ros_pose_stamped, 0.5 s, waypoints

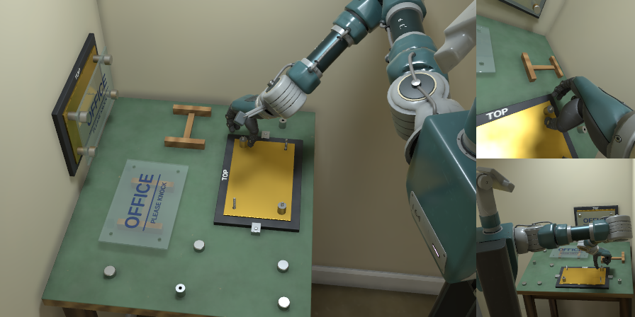R 296 -497 904, 5 -3 -100, 43 -90 5, 48, tips 15 15 125, 23 77 125, 7 78 126, -10 40 66, -22 39 59. Base. Camera 526 503 1919, -15 -67 -73, -98 20 1
pose: {position: {x: 0.2955, y: -0.4974, z: 0.9042}, orientation: {x: 0.975, y: 0.219, z: 0.021, w: 0.021}}
gripper: {position: 0.0476}
thumb: {thumb_x: 0.0151, thumb_y: 0.0151, thumb_z: 0.1249}
index: {index_x: 0.0235, index_y: 0.0774, index_z: 0.1255}
middle: {middle_x: 0.0066, middle_y: 0.0780, middle_z: 0.1256}
ring: {ring_x: -0.0103, ring_y: 0.0405, ring_z: 0.0660}
little: {little_x: -0.0218, little_y: 0.0390, little_z: 0.0594}
base: {forward: 0.0000, left: 0.0000, turn_left: 0.000}

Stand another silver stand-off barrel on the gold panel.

pose: {position: {x: 0.2953, y: -0.4974, z: 0.9197}, orientation: {x: 0.975, y: 0.219, z: 0.021, w: 0.021}}
gripper: {position: 0.0480}
thumb: {thumb_x: 0.0150, thumb_y: 0.0152, thumb_z: 0.1249}
index: {index_x: 0.0235, index_y: 0.0773, index_z: 0.1255}
middle: {middle_x: 0.0066, middle_y: 0.0781, middle_z: 0.1256}
ring: {ring_x: -0.0103, ring_y: 0.0406, ring_z: 0.0661}
little: {little_x: -0.0216, little_y: 0.0388, little_z: 0.0596}
